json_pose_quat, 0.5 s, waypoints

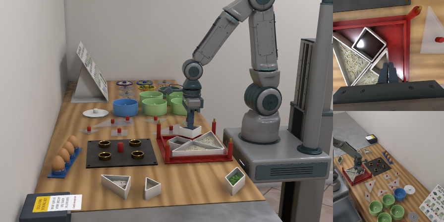R 337 -15 77, 0 0 -100, 0 -100 0, 2. Base. Camera 672 1470 609, -15 -94 -30, -99 15 2
{"arm": {"position": [0.337, -0.015, 0.077], "rotation": [0.001, 1.000, 0.000, 0.000], "gripper": 0.002}, "base": [0.000, 0.000, 0.000]}

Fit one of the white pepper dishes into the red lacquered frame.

{"arm": {"position": [0.337, -0.015, 0.065], "rotation": [0.000, 1.000, 0.000, 0.000], "gripper": 0.000}, "base": [0.000, 0.000, -0.001]}
